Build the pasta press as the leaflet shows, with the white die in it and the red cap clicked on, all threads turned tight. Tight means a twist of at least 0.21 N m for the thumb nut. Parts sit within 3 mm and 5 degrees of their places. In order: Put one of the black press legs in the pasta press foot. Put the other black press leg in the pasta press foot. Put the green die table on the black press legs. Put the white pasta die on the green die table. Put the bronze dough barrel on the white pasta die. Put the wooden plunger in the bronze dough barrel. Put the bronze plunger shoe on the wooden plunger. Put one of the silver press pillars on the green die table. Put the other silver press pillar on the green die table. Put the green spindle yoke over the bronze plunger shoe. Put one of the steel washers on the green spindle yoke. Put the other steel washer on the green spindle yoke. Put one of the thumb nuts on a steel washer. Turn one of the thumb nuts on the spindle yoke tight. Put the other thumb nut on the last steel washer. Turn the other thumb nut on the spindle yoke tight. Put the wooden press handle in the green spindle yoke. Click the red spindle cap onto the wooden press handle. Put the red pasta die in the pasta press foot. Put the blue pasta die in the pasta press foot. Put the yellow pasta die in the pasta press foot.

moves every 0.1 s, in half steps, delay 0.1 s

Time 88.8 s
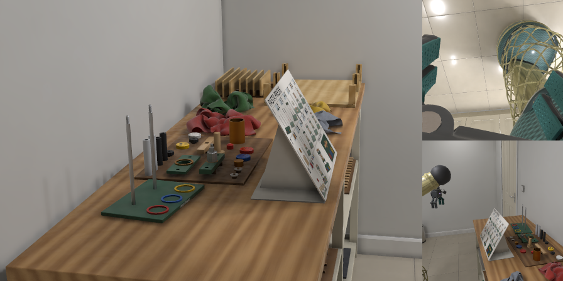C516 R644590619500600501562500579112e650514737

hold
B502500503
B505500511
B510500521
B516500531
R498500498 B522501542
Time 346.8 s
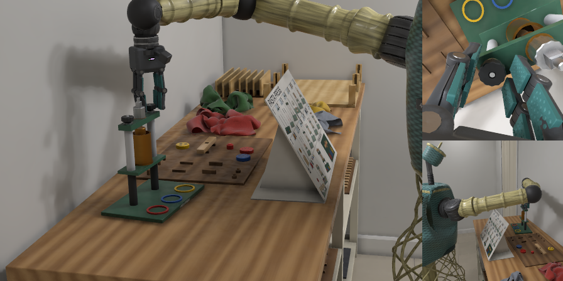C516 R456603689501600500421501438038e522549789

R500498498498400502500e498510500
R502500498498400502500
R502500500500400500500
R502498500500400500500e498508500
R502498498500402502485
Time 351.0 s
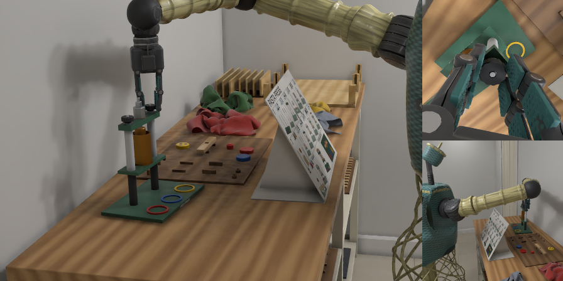C516 R456604689500600500599500517027e524541788

R501498496498420500500e498508500
R501498496500406500500
R502500498500404500500e496512501
R502498500500400500500
R500500502500400500500e498512502
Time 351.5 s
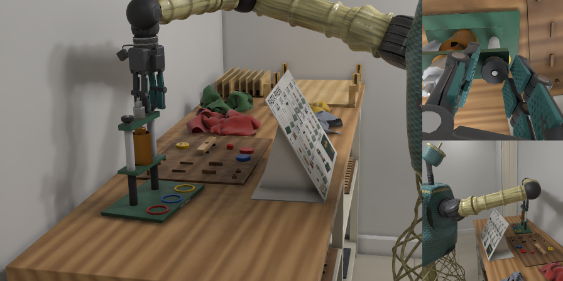C516 R456604689501600500552499586039e524543788

R502500500500402502500
R502500498500400502500e498510502
R502496498500400500500
R500500500500400500500e498508500
R500500500500402500500
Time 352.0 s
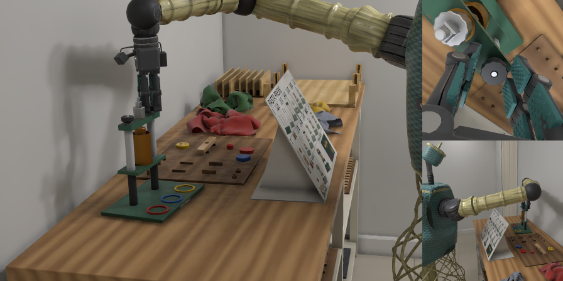C516 R456604689501600500460500592039e523545788

R502500500500402500500e498512502
R502498498498400502500
R502500500498400502500
R502498500500402500500e498508500
R502498498500402500500
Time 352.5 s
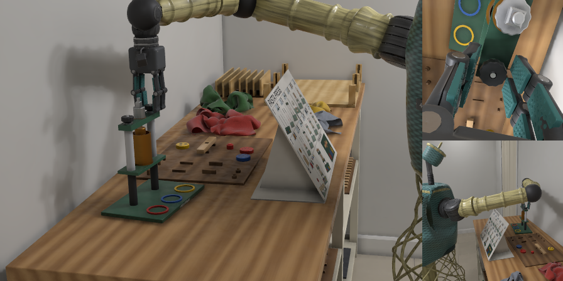C516 R456603689501600500402500522039e523547788

R500500498500402500500e498510500
R500498500500400502500
R502498500500400502500e501508504
R502498498500400502500
R502500498500400500500e498510500
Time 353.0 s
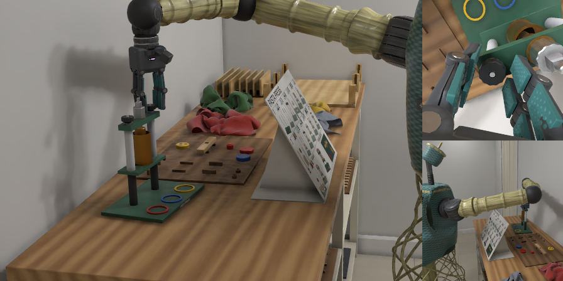C516 R456603689500600501425500434039e523549789

R500500498500400500500
R500500500498400500500
R502498500498402500500e501508504
R502498498500400502500
R502500498500400502500e498508500
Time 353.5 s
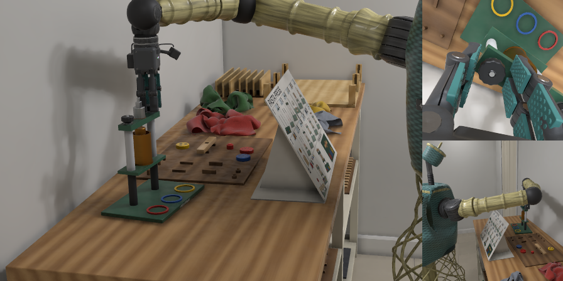C516 R456604689500600500510500401039e522551789

R502500498500438500484
R502500500500518500500
R502498500500578500500e502496502
R502498498500598500500
R502498498500600498500e500496498
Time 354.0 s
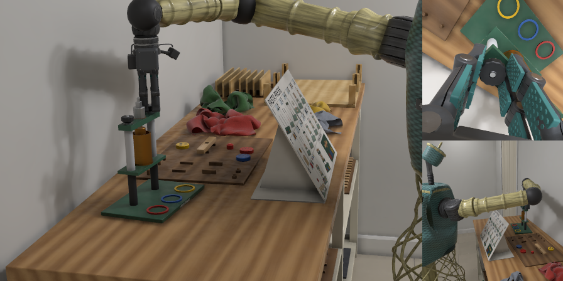C516 R456604689500600500490500401027e522551789

R502498498500600498494
R501498496500602500500e500494498
R501498496502600500500
R501498496502598498500
R501498496500600498500e499494496
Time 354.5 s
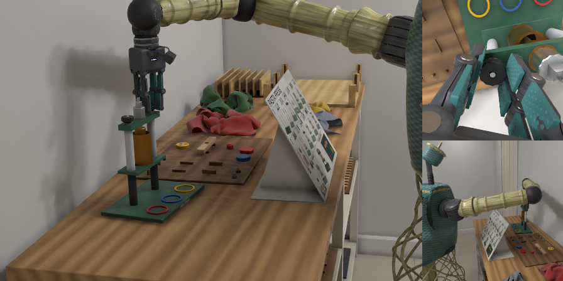C516 R456604689500600500413500450027e523549789

R502498498500600498500
R502498498500600498500e500496498
R501498496500600498500
R501498496500600498500e499494496
R501498496500600498500
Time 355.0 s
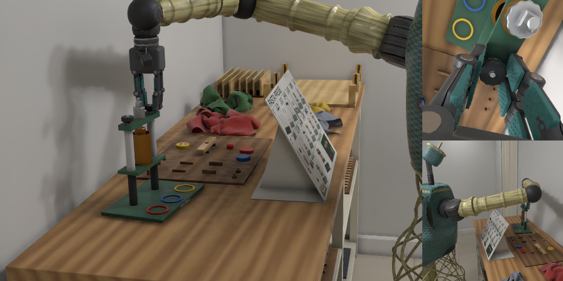C516 R456604689500600501409499542027e523547789

R501498496500600498500e500494498
R501498496500600498500
R501498496500600498500e500496498
R501498496500600498500
R501498496498600498500
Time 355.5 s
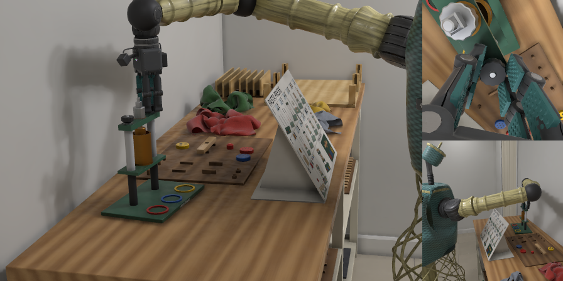C516 R456604689500600501481499598027e523545788

R501498496498600498500e502492500
R501498496498600498500
R501498496498600498500e502494500
R501498496500600498500
R501498496500600498500e502494500
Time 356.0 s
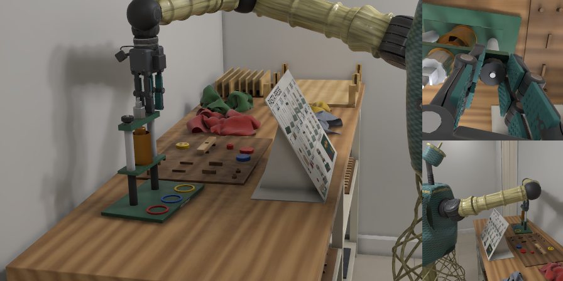C516 R456604689501600501568499573027e524542788

R501498496500602498500
R501498496500592498500e502494500
R501498496500556498500
R501498496500520500500
hold
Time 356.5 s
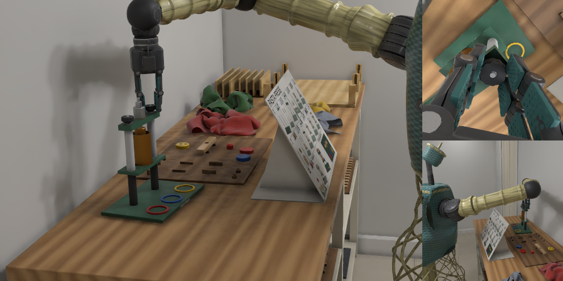C516 R456604689500600500598500518027e524541787

hold
R502498498500500500500
hold
hold
hold
R502498498500500500500
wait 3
R502498498500492500511
R502498498500462500500
R502496498498430500500e498508500
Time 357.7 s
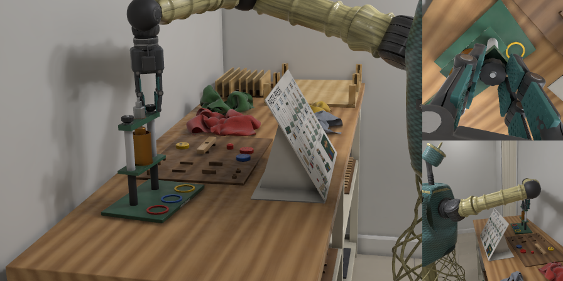C516 R456604689500600500597500523037e524541787

R502498498498412500500
R500500500500404500500e496512501
R500498498500398500500
R502500498500398500500e498508500
R504500499500398502500
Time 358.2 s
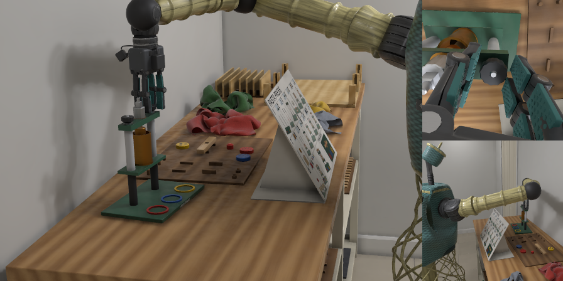C516 R455604689501600500545500589038e523543788

R502500500500396502500e498512502
R500498500500398500500
R500500498500398500500e498510502
R502498498500398502500
R502498500500398502500e498510502
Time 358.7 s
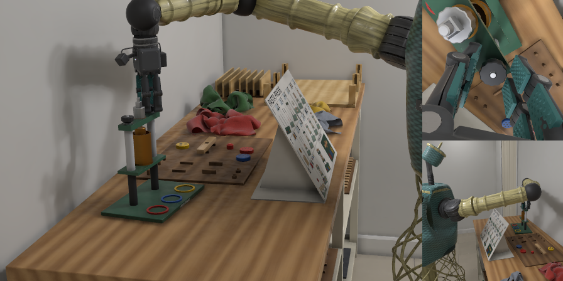C516 R456604689501600500451500587038e523546788

R502498500498398500500
R502500500500398500500e498510500
R500500500500396500500
R502500498500396500500e498510500
R502498498498398502500
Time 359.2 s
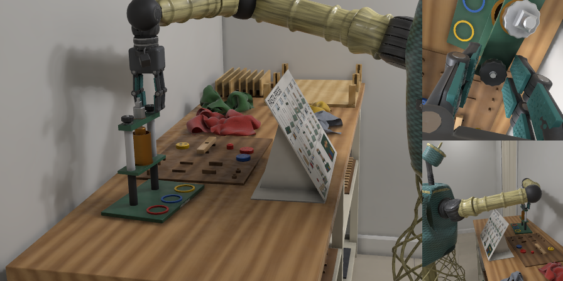C516 R456604689501600500400501508038e523548788

R502498500498398502500
R500498500500396502500e498508500
R500498498500396502500
R500500498500398500500e498510500
R502500498500426500500
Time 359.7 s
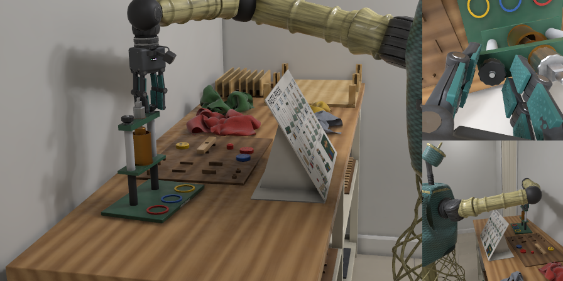C516 R456604689500600500438500422038e522550789

R502500500500466500500
hold
R502498498
R502498498500502500479
R502498498500528500500
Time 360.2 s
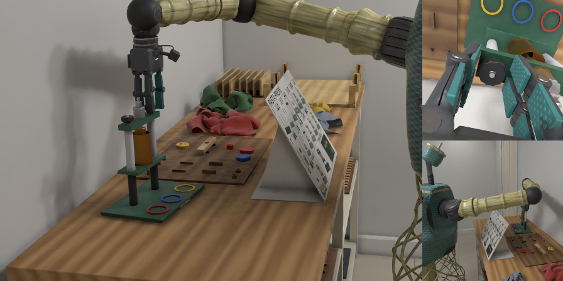C516 R456604689500600500458500409038e522550789

R502500500500568500500e500498500
R502498498500594500500
R502498498500602500500e500494498
R502498498502602500500
R502498498502602498500e499494496
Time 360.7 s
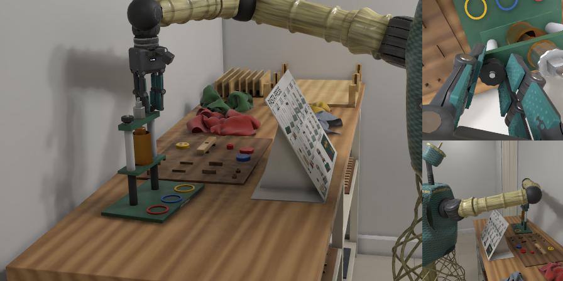C516 R456604689500600500409500459028e523549789

R502498498500602498500
R502498498500604498500e499494496
R502498498500602498500
R502498498499602496500e500494498
R502498498499604496500
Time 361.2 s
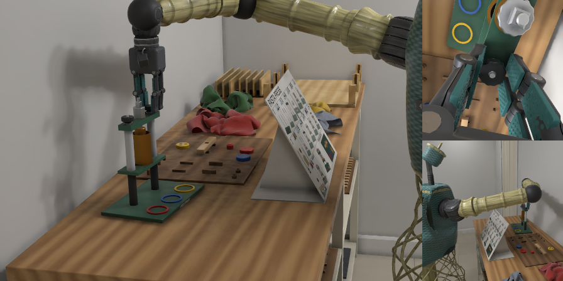C516 R456604689499600501415499552028e523547788

R504498497499602496500e500496498
R504498497498602498500
R504498497498602498500
R504498497498590498500e502494500
R503498495498570498500
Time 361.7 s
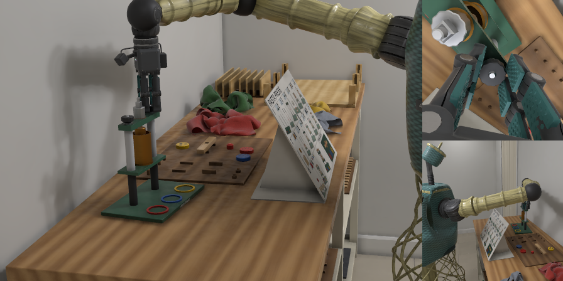C516 R455604689500600501494499600028e523544788

R503498495498560498500
R503498495498556498500e500500502
R503498495498554498500
R503498495498554498500
R503498495498546498500
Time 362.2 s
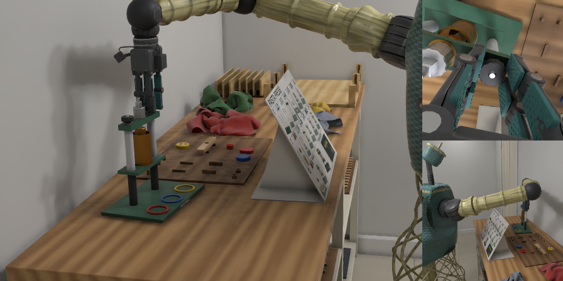C516 R456604689500600501547499588028e524543788

R503498495498532498500
R503498495498524498500
R502498498500498500500
hold
hold
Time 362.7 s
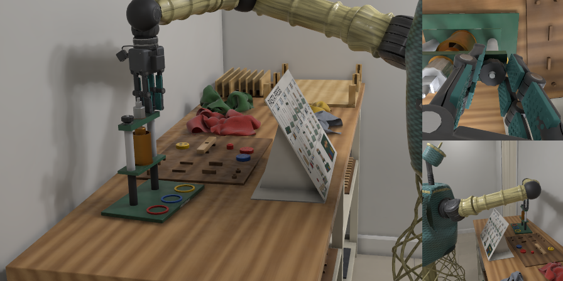C516 R456604689501600501562499578028e524542788

hold
hold
R502498498500498500510
hold
hold
hold
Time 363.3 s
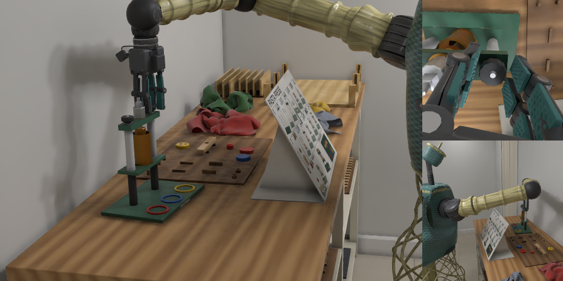C516 R456604689501600501562499579038e524542787

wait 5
R500500500
hold
hold
R502498500
R502496500
R502476500
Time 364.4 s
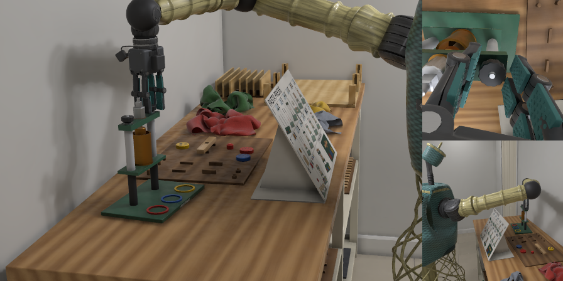C516 R455604690501600501561499579038e524542788

R502452500500498500500
R508446513500490500500e510492510
R516454532500480500500e519502527
R521478547500472500500e526512540
R524502554500466500500e531522549
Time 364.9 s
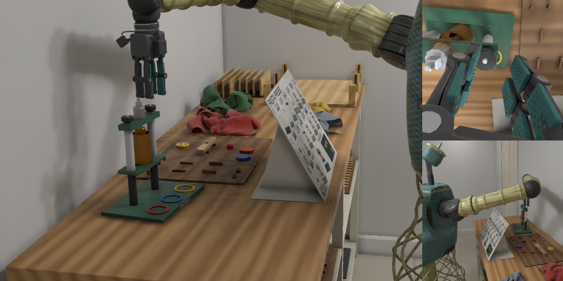C516 R457593694500600500553499585038e528541793

R525518556502464500500e531528549
R525522556502464500500
R524522554500464500500
R527524556500464500500
R527526556502464500500
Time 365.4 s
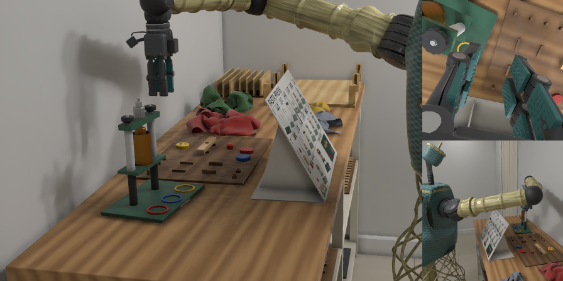C516 R464598710500600500521500598038e537549807

R525530556502464500500
R525532556500464500500
R525536556500464500500
R525538556500464500500
R525538556502464500500
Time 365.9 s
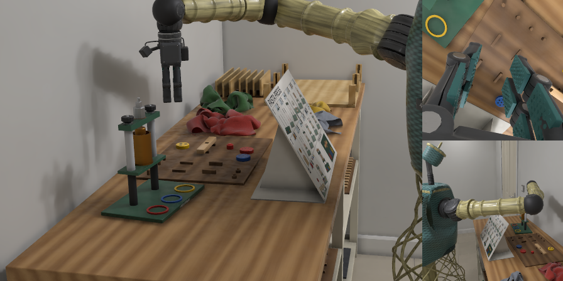C516 R470608726500600500486500599038e548559819

R525538556502464500500
R527538556500464500500
R527540556500464500500
R525540556500466500500
R525540556502464500500
